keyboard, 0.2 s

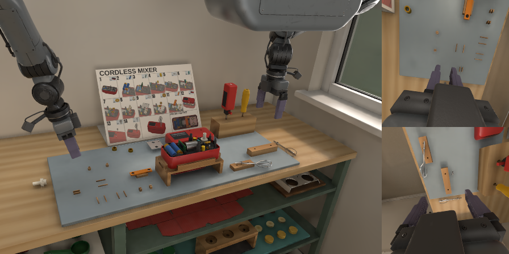R 321 441 1088, 0 100 0, -46 0 89, 94. L -318 524 849, 22 97 10, 43 -1 -90, 26. Base. Camera 642, 3 44 90, 100 -7 0

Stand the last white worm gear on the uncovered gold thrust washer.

L> a46 f20 s14 i1 e1 l3
